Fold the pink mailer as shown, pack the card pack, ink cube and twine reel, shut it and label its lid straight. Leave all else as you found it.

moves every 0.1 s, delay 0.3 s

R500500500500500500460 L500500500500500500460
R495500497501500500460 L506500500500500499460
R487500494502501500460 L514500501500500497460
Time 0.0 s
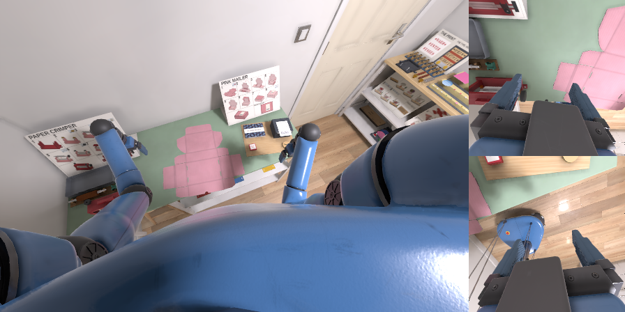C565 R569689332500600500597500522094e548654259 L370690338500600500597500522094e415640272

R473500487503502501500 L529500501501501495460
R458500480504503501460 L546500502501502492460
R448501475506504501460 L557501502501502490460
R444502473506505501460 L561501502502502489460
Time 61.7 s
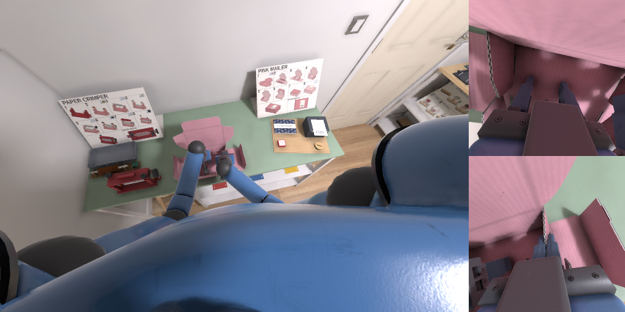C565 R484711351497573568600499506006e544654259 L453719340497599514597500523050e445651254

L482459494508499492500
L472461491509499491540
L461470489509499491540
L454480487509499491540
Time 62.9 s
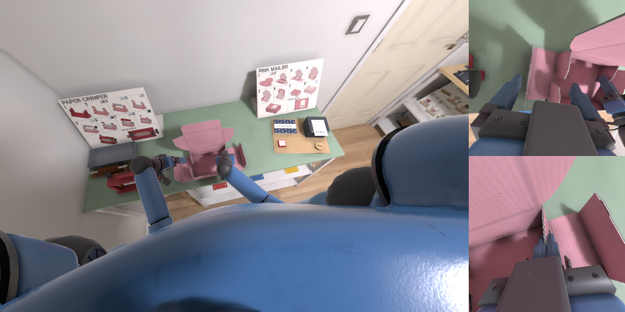C565 R485712350496574567600500507006e545654258 L423696328523588541591466522094e442654232

hold
hold
L503506502500500501500
L507512503500501502500
L510516503499501503500
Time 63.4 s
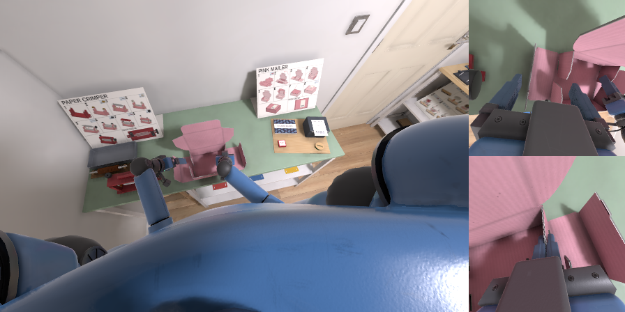C565 R485712350496574567600500507006e545654258 L422697327523588541591466522094e442654232

L511516503499500504500
L511511503
L510509503499500502500
L508513502498500507500
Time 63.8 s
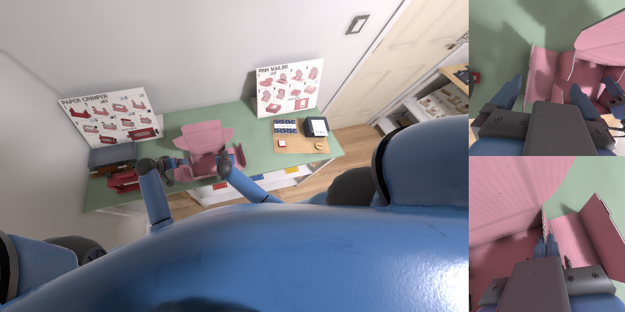C565 R485712350496574567600500507006e545654258 L425701328521589540592468522094e442654231

L505518501497500513500
L502521500497501514500
L500521500497500512500
L498519500498500508500
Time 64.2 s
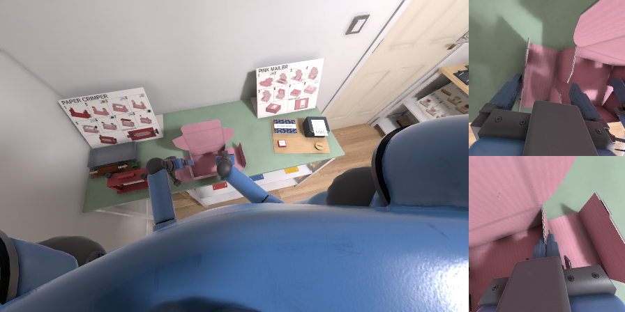C565 R485712350496574567600500507006e545654258 L429707330514591539594476523094e443654230

L498514500499500504500
L498509501500500502500
L499505502500500502500
L500504502
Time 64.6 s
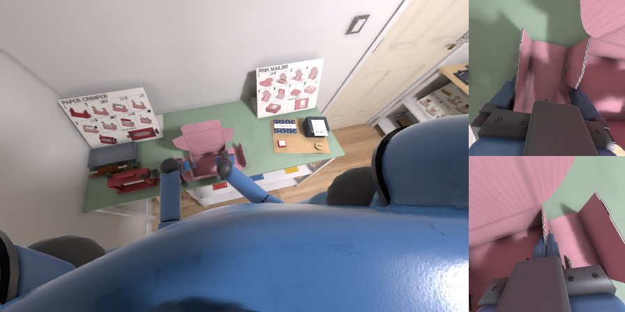C565 R485712350496574567600500507006e545654258 L429716329498594535597494523094e442654230

L502503501
L505503502
L508503502
L509503503
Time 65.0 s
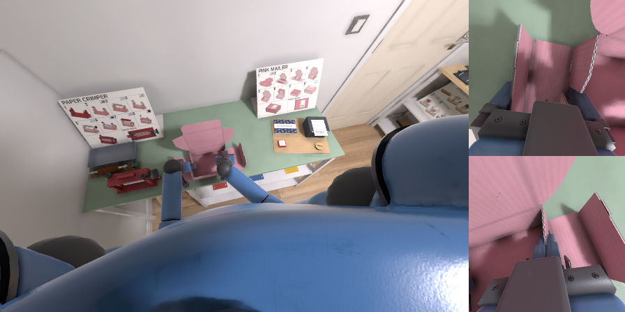C565 R485712351496574567600500507006e545654258 L428718330495594534597497523094e442654231

L508502503
L507499503
L505495502501500499500
L503490503502500500500
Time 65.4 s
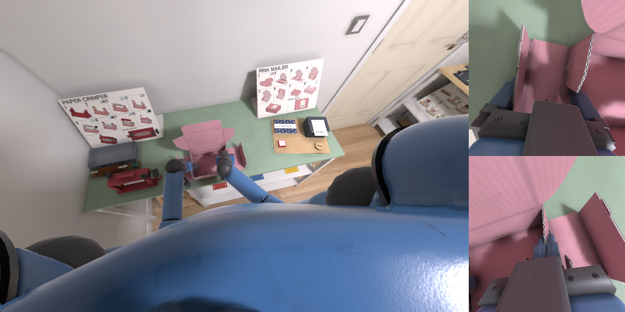C565 R485713351496574567600499507006e545654258 L431718331495594534597497523094e442654232

L503487503503500500500
L506485504
L508485505503501500500
L511485506504501500500
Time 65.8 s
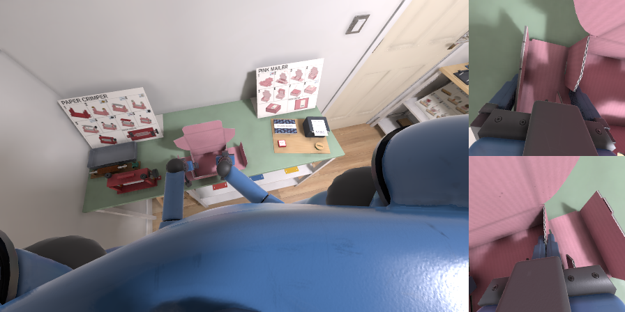C565 R485713350497574567600499506006e545654258 L432716330494594535597497523094e442654231

L513486506504500498500
L516485507506500490500
L518485508508501482500
L520487508509501478500
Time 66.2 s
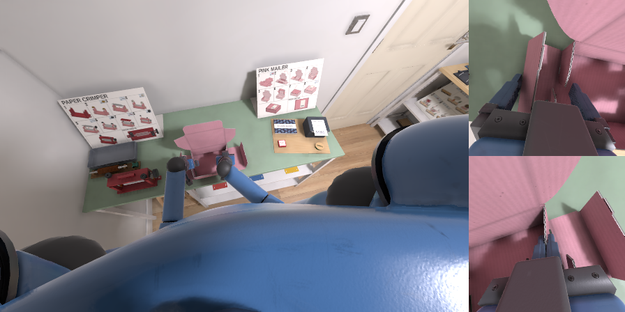C565 R486713351498574568600498505006e545654258 L434710332493592538597498523094e442654230

L518489508509500478500
L515491506508500480500
L512493505507499481500
L506492505508499477500
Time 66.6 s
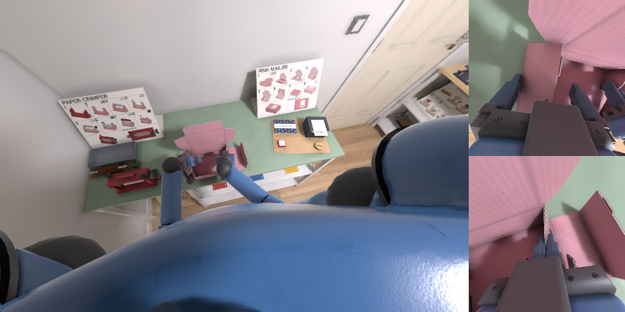C565 R485713351497574567600498505006e545654258 L440703334510588547595477523094e442654227

L500491505510498474468
L497493504509497477500
L496496502507498482500
L496501502504499490500
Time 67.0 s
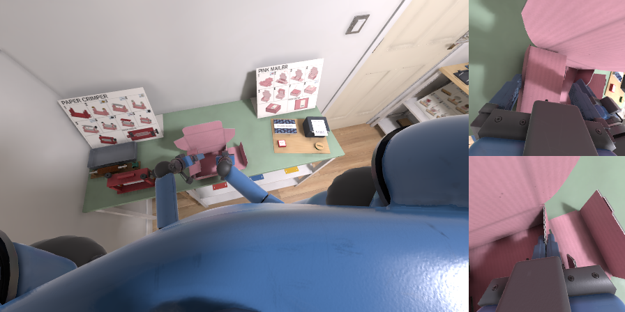C565 R485713351497574567600499506006e545654258 L445700336534575556583447520094e443654226

L496505502
L497507501
L496507500
hold
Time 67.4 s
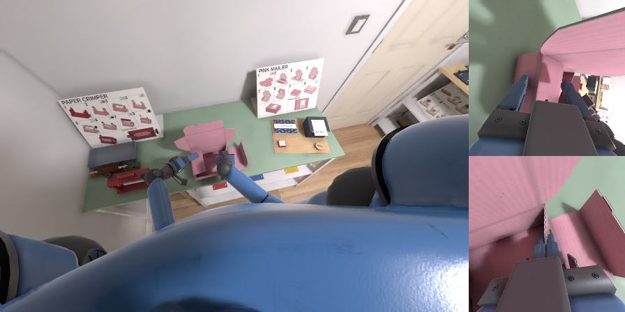C565 R485713351497574567600499506006e545654258 L443698337550558565565426516065e445654226

hold
L500501500
hold
L501501501500500502486
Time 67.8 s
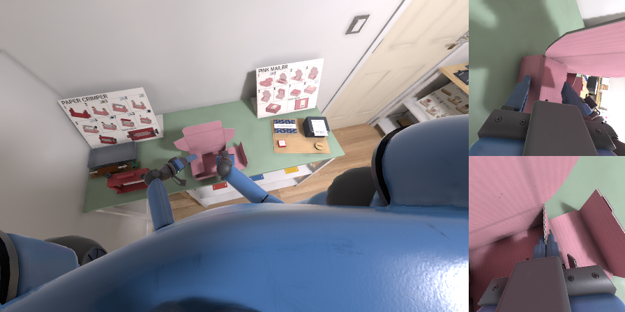C565 R485713350497574567600499506006e545654258 L441701337550557565565426516062e444654227

L504505501499497511500
L507509502499494520500
L505508502498495524500
R498501499500499501524 L503505502497497523500
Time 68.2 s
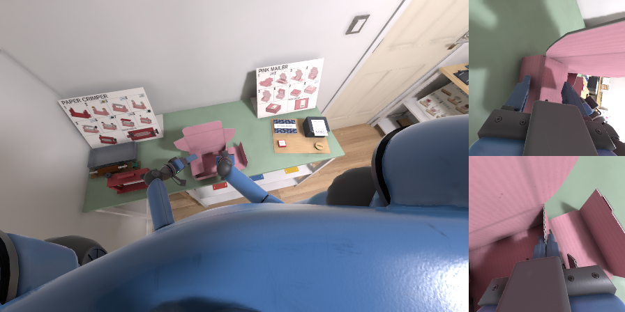C565 R485713350497574567600499506006e545654258 L441701337549558565566427516062e444654227

L501503503498499514497
hold
hold
hold
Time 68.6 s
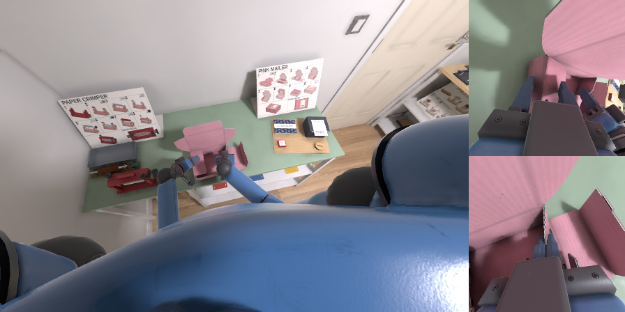C565 R485713351497574568600499505006e545654258 L442704338523573565585453523049e444653222

hold
hold
L501501500500500500503
R500498500
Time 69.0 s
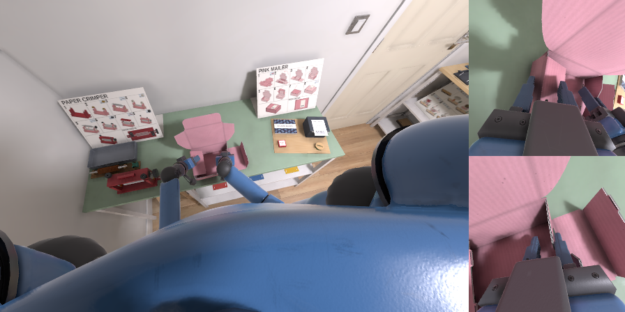C565 R485713350496574567600499507030e545654258 L443704338520574564587456523046e444653222

R500494498
R501489495
R501481493 L500501500500500500503
R500473492 L500501500500500500497
R500467492
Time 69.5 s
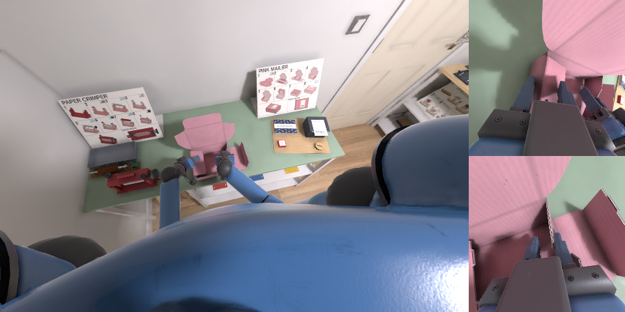C565 R485712350496574567600500507030e545654257 L443704338520574565587456523046e444653222

R501465492499499499540
R501476495498494497540
R502491498497489495540
R504497499495483493540
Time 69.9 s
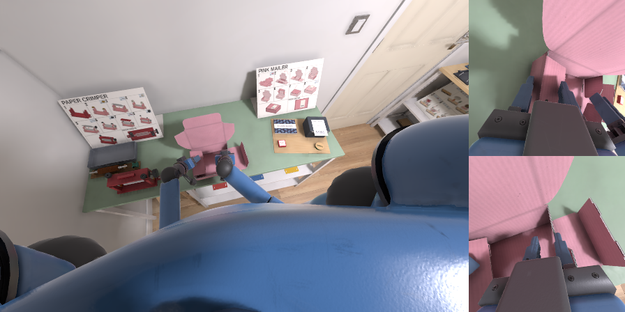C565 R485699346496574567600500507030e549654254 L443704338520573565587456523047e444653222

R505497498493478491540
R505497497493476490534
R505496497493476490500
R505496497493475490500
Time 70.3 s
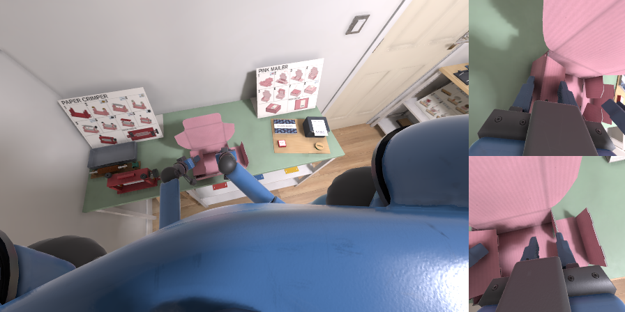C565 R486694345490578562597493523043e550654253 L443704338520573565587456523047e444653222

R506497497493475490500
R506499497492475490500
R506501498492475490500
R505503500493475489500 L500500500
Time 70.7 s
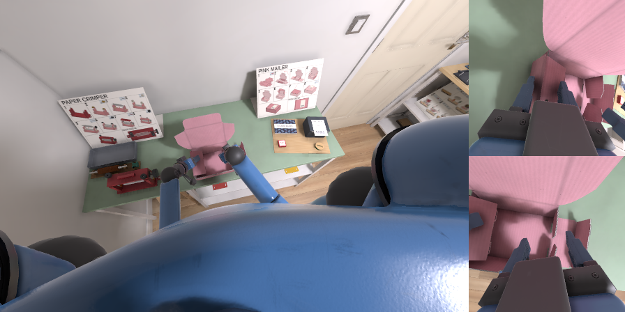C565 R489692343481587546577484562077e548654254 L443704338520573565587456523047e444653222

R504506501493475489500
R502507502493475490500
R500506502493475490500
R500506502492475489500
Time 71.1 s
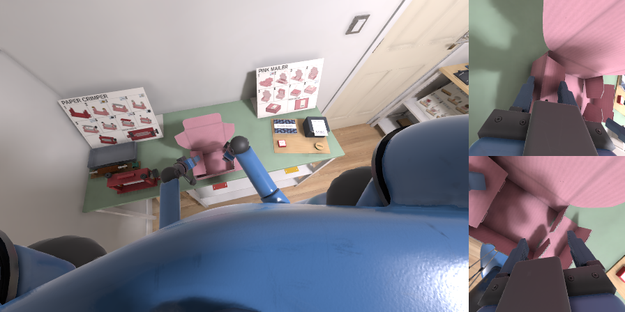C565 R491693342481593530550483585077e545654259 L443704338520574565587456523047e444653222

R500506503492475489500
R499506503493476490500
R498506502494478491500
R499504501495484494500
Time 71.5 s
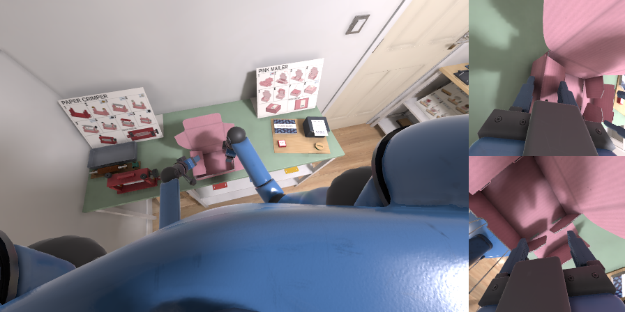C565 R491696343488598513511488599077e539653268 L443704338520574565587456523047e444653222

R500502501497490496500
R500501501499495498500
hold
hold
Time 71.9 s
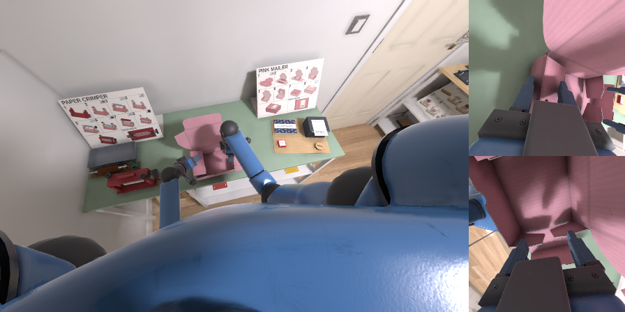C565 R491698344498600501478499598077e534651276 L443704338520574565587456523047e444653221

R503504499500500500503
R505508499
R504508500
R501506501500500500496
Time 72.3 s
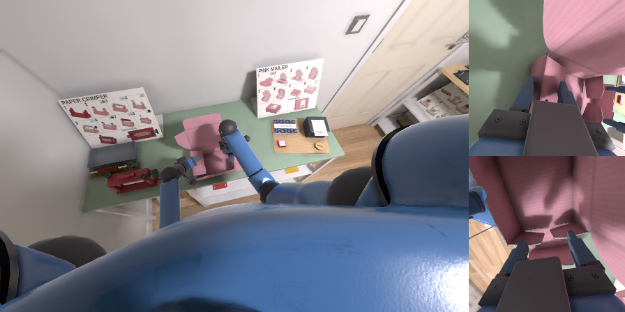C565 R491699344500600500474500597077e533650277 L443704338520574565587456523047e444653222

R500504500
R500503500500500500487
R500504500
R500504500500501500494
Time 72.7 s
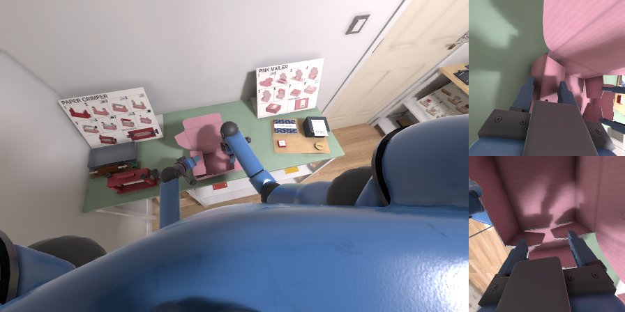C565 R492702344500600500474500597080e534650277 L442704338520574565587456523047e444653222

R500505500
R500505500499500500495
hold
R500505500499500500494
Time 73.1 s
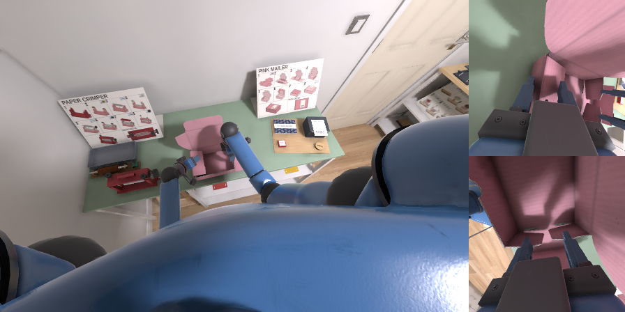C565 R492702345500600501474499597060e534651277 L442704338520574565587456523047e444653222

R500506500
R500506500
hold
hold
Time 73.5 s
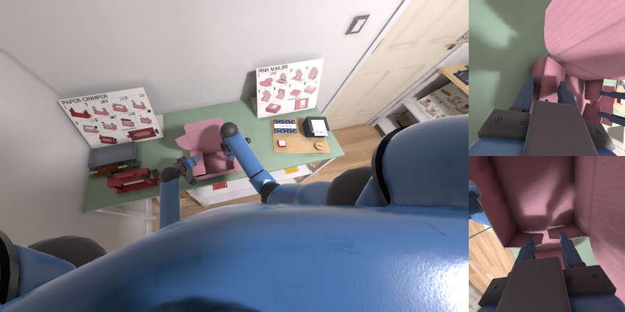C565 R492703345500600500474500597048e534651277 L442704338520574565587456523047e444653222

hold
L500500502501499499497
L500501503502499500495
L499505503501499508500
L499509504499498516500
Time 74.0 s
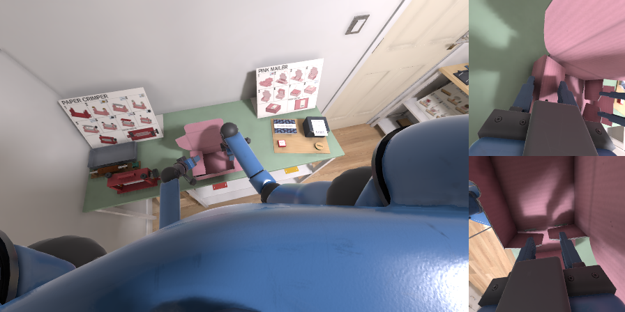C565 R492703345500600501474499597048e534651277 L442704338520574565587456523047e444653222

L499511505500498519500
L498512505501498518497
L497514503501499516500
L497512503501499514496
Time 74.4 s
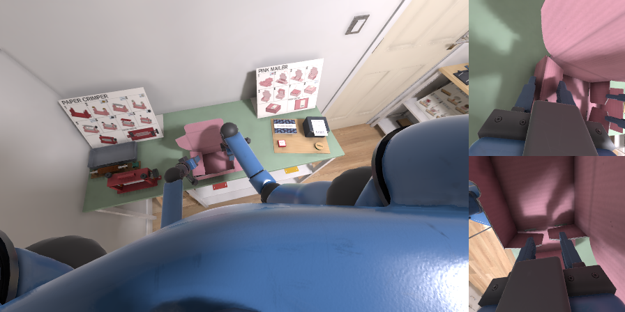C565 R492703345500600501474499597047e534651277 L442706340507575566592469525042e442653222

L497509502501499512500
L498507501500500510511
L502509500500501507500
L505512500500502505500
